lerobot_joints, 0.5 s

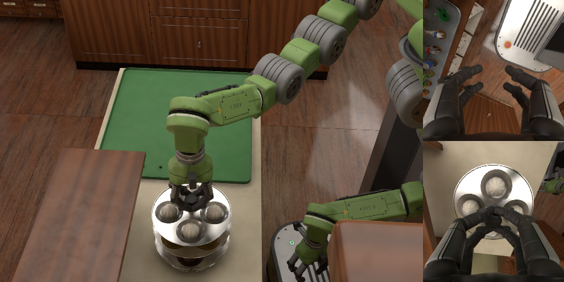R joints -42 67 4 41 122 145 -17, 546 220 1004, 0 0 -100, -100 -1 0, 0, tips 20 -3 144, 18 7 145, -18 4 144, -18 -6 145. L joints -4 -36 6 104 26 -88 50, 213 188 594, 0 0 -100, -94 -34 0, 39, tips 18 27 147, 18 -27 147, -18 -27 147, -18 27 147. Torso joints 678. Base. Camera 585 917 1889, -8 -70 -71, -99 11 1
{"right_j1.pos": -41.9, "right_j2.pos": 67.0, "right_j3.pos": 3.8, "right_j4.pos": 40.9, "right_j5.pos": 121.9, "right_j6.pos": 145.3, "right_j7.pos": -16.9, "right_grip.pos": 0, "right_thumb_x.pos": 19.9, "right_thumb_y.pos": -3.5, "right_thumb_z.pos": 144.2, "right_index_x.pos": 18.4, "right_index_y.pos": 6.8, "right_index_z.pos": 145.1, "right_middle_x.pos": -18.4, "right_middle_y.pos": 4.4, "right_middle_z.pos": 144.3, "right_ring_x.pos": -18.4, "right_ring_y.pos": -5.8, "right_ring_z.pos": 144.7, "left_j1.pos": -4.5, "left_j2.pos": -35.9, "left_j3.pos": 5.8, "left_j4.pos": 104.3, "left_j5.pos": 25.9, "left_j6.pos": -88.3, "left_j7.pos": 50.1, "left_grip.pos": 31, "left_thumb_x.pos": 18.4, "left_thumb_y.pos": 27.5, "left_thumb_z.pos": 146.8, "left_index_x.pos": 18.4, "left_index_y.pos": -27.3, "left_index_z.pos": 146.6, "left_middle_x.pos": -18.4, "left_middle_y.pos": -27.4, "left_middle_z.pos": 146.6, "left_ring_x.pos": -18.4, "left_ring_y.pos": 27.4, "left_ring_z.pos": 146.6, "t1.pos": 677.7, "forward.pos": 0.0, "left.pos": 0.0, "turn_left.pos": 0.0}

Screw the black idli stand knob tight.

{"right_j1.pos": -41.9, "right_j2.pos": 69.4, "right_j3.pos": -2.6, "right_j4.pos": 45.2, "right_j5.pos": 121.0, "right_j6.pos": 146.2, "right_j7.pos": 39.8, "right_grip.pos": 0, "right_thumb_x.pos": 17.9, "right_thumb_y.pos": 22.3, "right_thumb_z.pos": 126.3, "right_index_x.pos": 18.4, "right_index_y.pos": -32.9, "right_index_z.pos": 114.2, "right_middle_x.pos": -18.4, "right_middle_y.pos": -33.3, "right_middle_z.pos": 115.5, "right_ring_x.pos": -18.4, "right_ring_y.pos": 33.1, "right_ring_z.pos": 114.8, "left_j1.pos": -4.5, "left_j2.pos": -35.8, "left_j3.pos": 5.8, "left_j4.pos": 104.3, "left_j5.pos": 25.9, "left_j6.pos": -88.4, "left_j7.pos": 50.2, "left_grip.pos": 31, "left_thumb_x.pos": 18.4, "left_thumb_y.pos": 27.7, "left_thumb_z.pos": 146.8, "left_index_x.pos": 18.4, "left_index_y.pos": -27.9, "left_index_z.pos": 146.8, "left_middle_x.pos": -18.4, "left_middle_y.pos": -27.9, "left_middle_z.pos": 146.8, "left_ring_x.pos": -18.4, "left_ring_y.pos": 27.7, "left_ring_z.pos": 146.8, "t1.pos": 677.6, "forward.pos": -0.1, "left.pos": 0.2, "turn_left.pos": 0.0}
